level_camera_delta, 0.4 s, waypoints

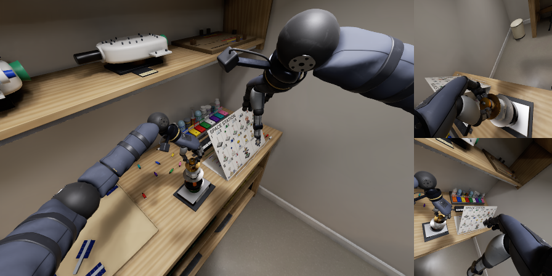R 114 247 362, 0 100 0, -3 0 100, 96, tips 15 -12 123, 21 106 124, 4 106 125, -13 107 122, -28 104 102. L -63 539 485, -1 100 0, -99 -1 -17, 21, tips 16 -30 124, 23 -65 125, 7 -66 125, -10 -41 58, -21 -40 52. Base. Head -2 41. Camera 775, 0 65 76, 100 0 0

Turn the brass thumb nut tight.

R500500501500500500500 L501499500500550498504t500502500i500497500m500497500r500500501l500500501 B500500500
